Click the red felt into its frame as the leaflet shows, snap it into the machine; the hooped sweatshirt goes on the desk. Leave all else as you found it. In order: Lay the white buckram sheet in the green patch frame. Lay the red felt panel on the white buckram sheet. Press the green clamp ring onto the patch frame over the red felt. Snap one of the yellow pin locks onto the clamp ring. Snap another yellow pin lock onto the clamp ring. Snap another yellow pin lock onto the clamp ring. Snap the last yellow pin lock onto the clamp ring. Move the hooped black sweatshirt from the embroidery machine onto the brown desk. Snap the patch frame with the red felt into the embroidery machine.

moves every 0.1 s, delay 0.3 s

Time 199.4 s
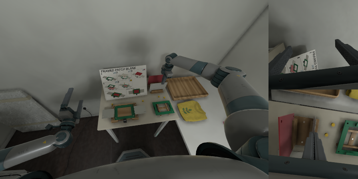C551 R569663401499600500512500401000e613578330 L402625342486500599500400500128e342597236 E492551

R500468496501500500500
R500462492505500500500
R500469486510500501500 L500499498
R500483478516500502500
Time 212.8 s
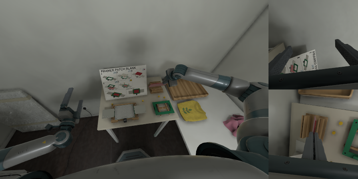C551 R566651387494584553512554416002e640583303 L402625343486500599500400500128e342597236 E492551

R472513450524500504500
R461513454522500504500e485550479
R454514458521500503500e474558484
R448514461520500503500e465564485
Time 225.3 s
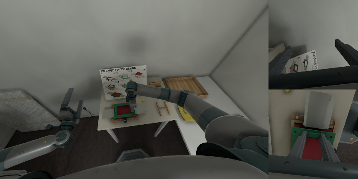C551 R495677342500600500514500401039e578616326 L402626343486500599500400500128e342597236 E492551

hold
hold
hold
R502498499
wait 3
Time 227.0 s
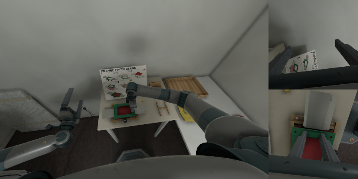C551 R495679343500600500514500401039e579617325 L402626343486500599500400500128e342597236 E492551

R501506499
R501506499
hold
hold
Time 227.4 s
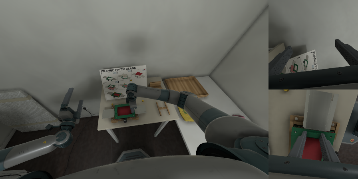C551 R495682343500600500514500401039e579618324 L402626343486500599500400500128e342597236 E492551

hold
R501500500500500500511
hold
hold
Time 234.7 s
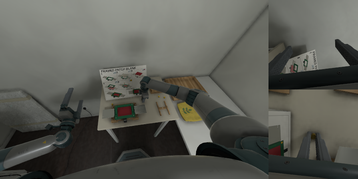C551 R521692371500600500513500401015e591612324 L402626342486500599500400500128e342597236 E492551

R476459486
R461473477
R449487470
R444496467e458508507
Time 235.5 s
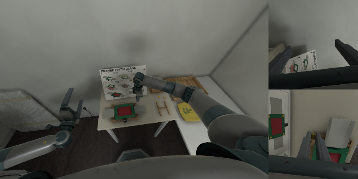C551 R503677361500600500513500401015e580610329 L402626342486500599500400500128e342597236 E492551

hold
hold
hold
hold
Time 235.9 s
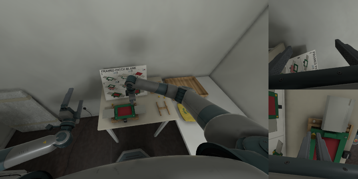C551 R494677356500600500513500401015e574611330 L402626342486500599500400500128e342597236 E492551

R502500499
R503502499
R504505499
R504506499
R504506498
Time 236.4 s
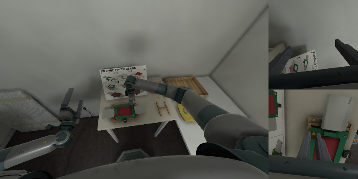C551 R494677356500600500513500401015e575612329 L402626342486500599500400500128e342597236 E492551

R503505499
R502505499
R501505499
R501506499
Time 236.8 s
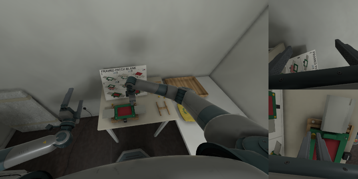C551 R495679356500600500513500401015e575613329 L402626342486500599500400500128e342597236 E492551

R501506499
R501505499
R501503499
hold
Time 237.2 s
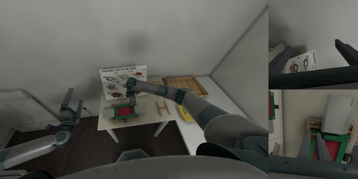C551 R495681356500600500513500401015e575613328 L402626342486500599500400500128e342597236 E492551

R501500499
hold
hold
R501500499
R501503499
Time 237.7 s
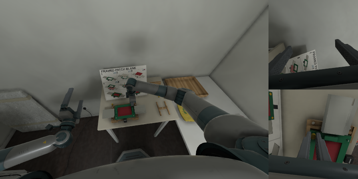C551 R495683356500600500513500401015e575614328 L402626342486500599500400500128e342597236 E492551

R501506499
R501509499
R501512499
R501514499
R502516499
hold
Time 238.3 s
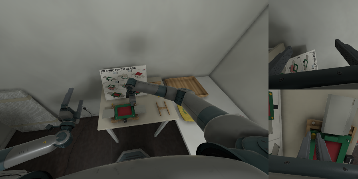C551 R494683357500600500513500401015e575614329 L402626343486500599500400500128e342597237 E492551

hold
R501505500500500500518
R501509499
R501508499
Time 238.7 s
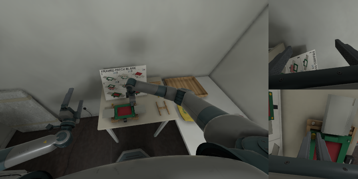C551 R494683358500600500513500401015e574614329 L402626343486500599500400500128e342597237 E492551

R501504497
R501503497
R501500497
R503489498
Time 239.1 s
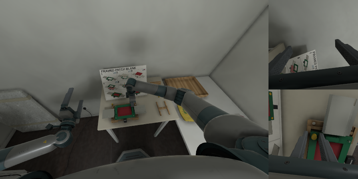C551 R495683357500600500513500401032e574614328 L402626343486500599500400500128e342597236 E492551

R508477501
R525474510
R544480517
R559490523
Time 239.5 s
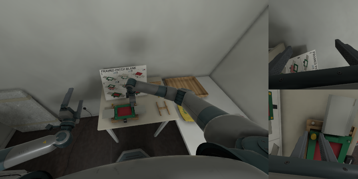C551 R496679356500600500513500401033e576613328 L402626342486500599500400500128e342597236 E492551

R565496526
R566499526
R566499527
R565499526
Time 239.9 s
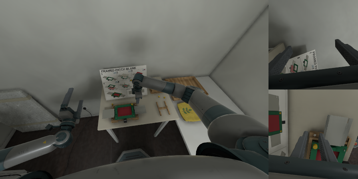C551 R512676363500600500513500401033e589608328 L402626342486500599500400500128e342597236 E492551

R566499526
R566499526
R566500526500500500500
R564505525
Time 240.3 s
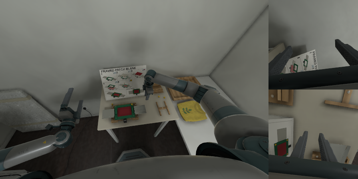C551 R533676372500600500513500401033e604604324 L402626342486500599500400500128e342597236 E492551

R560510524
R548516519
R534517513
R520513507
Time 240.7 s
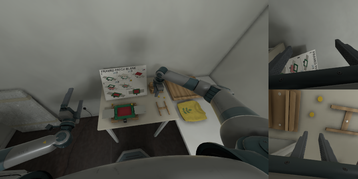C551 R555677381500600500513500401033e614599320 L402626342486500599500400500128e342597236 E492551

hold
hold
hold
hold
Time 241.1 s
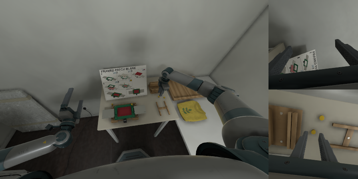C551 R564682384500600500513500401033e616600318 L402626342486500599500400500128e342597236 E492551

hold
R498512498
R497523497
R497529497
R499526498
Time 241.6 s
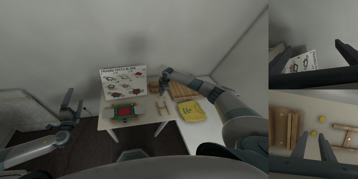C551 R564683384500600500513500401033e615600318 L402626342486500599500400500128e342597236 E492551

R500517498
R500508499
hold
hold
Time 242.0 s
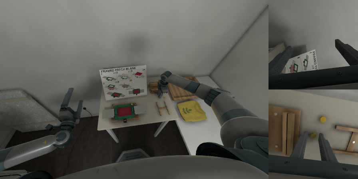C551 R563692384500600500513500401033e613604318 L402626342486500599500400500128e342597236 E492551

hold
R501499499500500500467
hold
hold
hold
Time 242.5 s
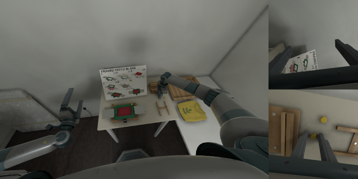C551 R563693384500600500513500401033e612604318 L402626342486500599500400500128e342597236 E492551

R500492499e500494504
R500480499
R497466498
R492455495
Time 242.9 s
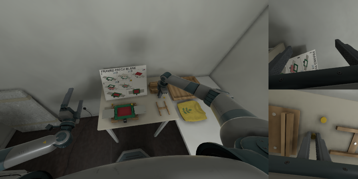C551 R563692384500600500513500401015e613604318 L402626342486500599500400500128e342597236 E492551

R481458487
R466471478
R452486470
R445495466
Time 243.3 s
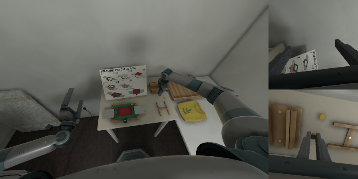C551 R560680382500600500513500401015e616599319 L402626342486500599500400500128e342597236 E492551

R443498465
R443499465
R444500465
R444500465
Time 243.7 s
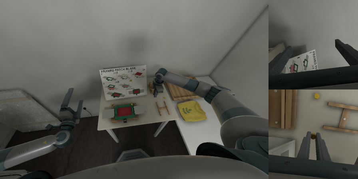C551 R541677371500600500513500401015e611602320 L402626343486500599500400500128e342597236 E492551

R444500465
R443499465
R443499464
R444499465
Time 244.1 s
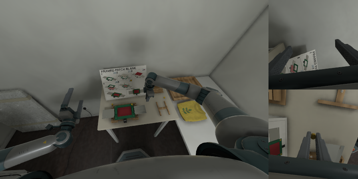C551 R524677361500600500513500401015e600608323 L402626343486500599500400500128e342597236 E492551

R444499465
R444499465e452512506
R444500465
R444500465
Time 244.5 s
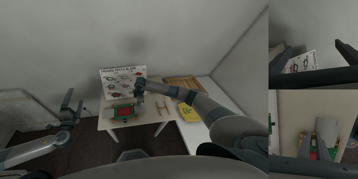C551 R502677349500600500513500401015e586613325 L402626343486500599500400500128e342597236 E492551

R444500465
R444499465
R445499466
R447499467
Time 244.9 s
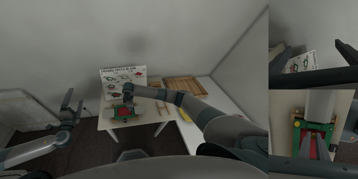C551 R486677339500600500513500401015e569617326 L402626343486500599500400500128e342597236 E492551

R455499471
R464499476
R477499484
hold
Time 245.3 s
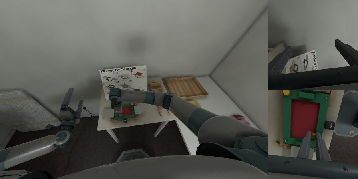C551 R468677328500600500514500401015e552620324 L402626343486500599500400500128e343597236 E492551

R497499497500500500500
hold
hold
hold
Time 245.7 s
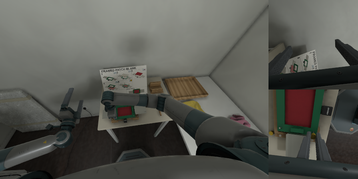C551 R462677325500600500513500401015e546621323 L402626343486500599500400500128e343597236 E492551

hold
R502501499
R503503499
R504506499
R504506499
R503506499
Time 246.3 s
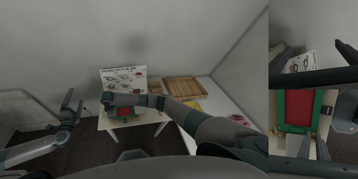C551 R461678325500600500514500401015e546621323 L402626343486500599500400500128e343597236 E492551

R502505499
R501505499
R501505499
R501505499
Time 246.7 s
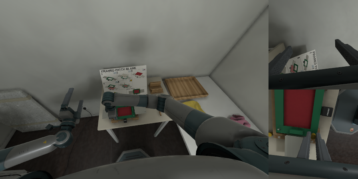C551 R462680325500600500513500401015e546622322 L402626343486500599500400500128e343597236 E492551

R501505499
hold
hold
hold
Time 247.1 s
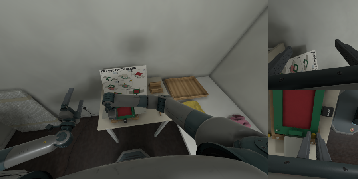C551 R462682325500600500514500401015e547623322 L402626343486500599500400500128e343597236 E492551

hold
R501501499
R501503499
R502506499
R502508499
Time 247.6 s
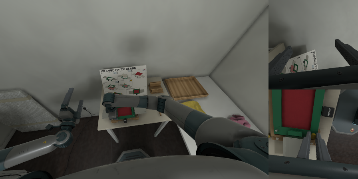C551 R462683325500600500514500401015e547623321 L402626343486500599500400500128e343597236 E492551

R502511499
R502514499
R502516499
hold
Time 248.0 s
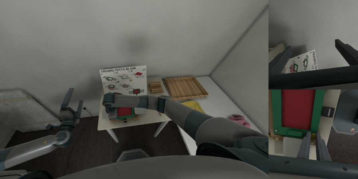C551 R462683325500600500514500401015e546623322 L402626343486500599500400500128e342597237 E492551

hold
hold
R501504500500500500517
R501507499
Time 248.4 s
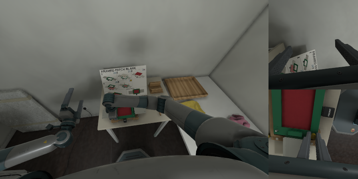C551 R462683326500600500514500401015e546623322 L402626343486500599500400500128e342597237 E492551

R501504500
R501502500
R501501500
R501498501
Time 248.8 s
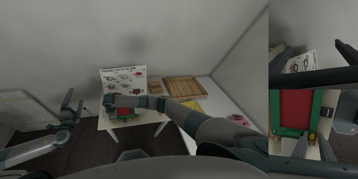C551 R462683325500600500514500401031e546623322 L402626343486500599500400500128e342597237 E492551

R501487501500501500500
R500475503500503500500
R498473506500509501500
R496480511501516501500
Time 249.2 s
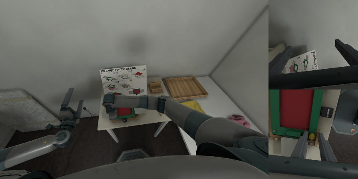C551 R462683325500600500514500401032e547623321 L402626343486500599500400500128e343597236 E492551

R495490516501521502500
R494496518501523502500
R494498518501523502500
R494499518501523502500
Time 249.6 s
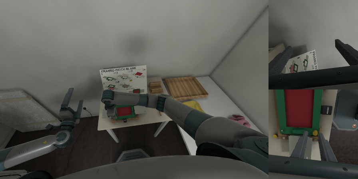C551 R461676328499600501499501400032e545622322 L402626343486500599500400500128e343597236 E492551

R494499518502524502500
R493499518502524502500
R493499518502524502500
R493499519502523502500
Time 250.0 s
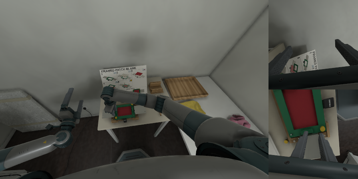C551 R459675334498600502472501404032e543623321 L402626343486500599500400500128e343597236 E492551

R494500519502523502500
R494500518501523502500
R494499518501524502500
R494499518501524502500
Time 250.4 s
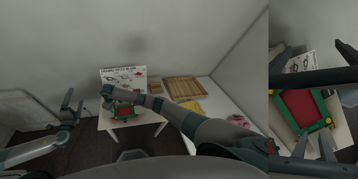C551 R456675341497600505446502416032e540624319 L402626343486500599500400500128e343597236 E492551

R494499518502524502500
R494499518502523502500
R494499518502523502500
R494500519502523502500
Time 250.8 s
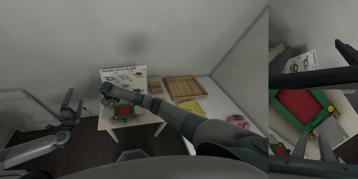C551 R454676347496600507425502434032e536624318 L402626343486500599500400500128e343597236 E492551

R493504522502523502500
R492509526502521502500
R491514527501516502500
R492516523501509501500
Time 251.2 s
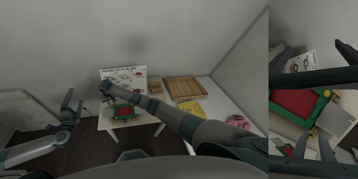C551 R451676354496599509410501456032e532624317 L402626343486500599500400500128e343597236 E492551

R495512516
hold
hold
hold
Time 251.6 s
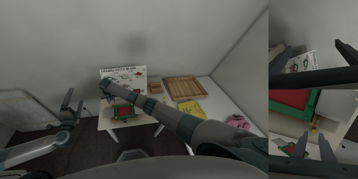C551 R448681362497599511405500470032e526622316 L402626343486500599500400500128e343597236 E492551

hold
R501507499
R500515499
R500522499501501501500
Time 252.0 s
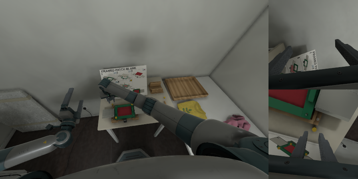C551 R448682363497599511405500470032e526622317 L402626343486500599500400500128e343597236 E492551

R500523500
R501521500
R501516499e497499499
R501510498e498498500
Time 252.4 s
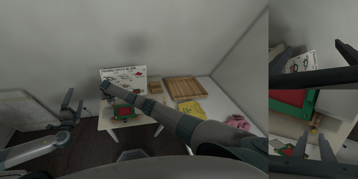C551 R448688363496599512405500470032e526623315 L402626343486500599500400500128e343597236 E492551

R501504499e498498501
hold
hold
hold
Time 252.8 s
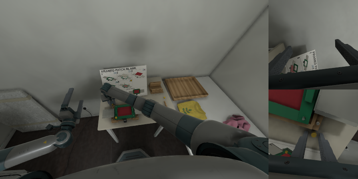C551 R448693363496599512404500470032e525624314 L402626343486500599500400500128e343597236 E492551

R501499499500500500468
hold
hold
hold
R501496499
